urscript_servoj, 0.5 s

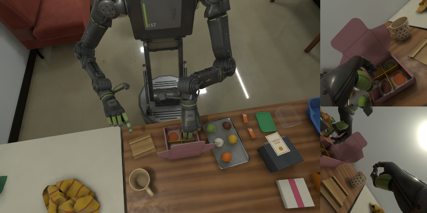R joints 1 42 -17 117 14 -17 9, 519 -206 144, 76 12 -63, 51 48 71, 0, tips 33 78 94, 29 110 121, 5 40 64, -10 37 59, -22 37 55. L joints 38 14 -43 102 7 -92 46, 534 65 103, 7 0 -100, -100 -4 -7, 23, tips 15 -26 126, 24 -71 128, 5 -57 121, -10 -40 66, -21 -39 59. Torso joints 421. Base. Camera 795 -14 876, -45 -3 -89, 5 100 -6
servoj([0.0181, 0.7365, -0.2946, 2.0480, 0.2366, -0.2943, 0.1580]) # right
rq_move(255) # right
set_thumb([0.033, 0.078, 0.094]) # right
set_index([0.029, 0.110, 0.121]) # right
set_middle([0.005, 0.040, 0.064]) # right
set_ring([-0.010, 0.037, 0.059]) # right
set_little([-0.022, 0.037, 0.055]) # right
servoj([0.6712, 0.2381, -0.7558, 1.7832, 0.1264, -1.6037, 0.8068]) # left
rq_move(193) # left
set_thumb([0.015, -0.026, 0.126]) # left
set_index([0.024, -0.071, 0.128]) # left
set_middle([0.005, -0.057, 0.121]) # left
set_ring([-0.010, -0.040, 0.066]) # left
set_little([-0.021, -0.039, 0.059]) # left
set_torso([0.421])
set_base([0.000, 0.000, 0.0000])

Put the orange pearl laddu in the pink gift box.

servoj([0.0188, 0.7368, -0.2951, 2.0482, 0.2368, -0.2954, 0.1579]) # right
rq_move(71) # left
set_thumb([0.015, 0.012, 0.123]) # left
set_index([0.015, -0.105, 0.123]) # left
set_middle([0.006, -0.043, 0.076]) # left
set_little([-0.021, -0.039, 0.060]) # left
set_base([0.000, 0.000, -0.0001])
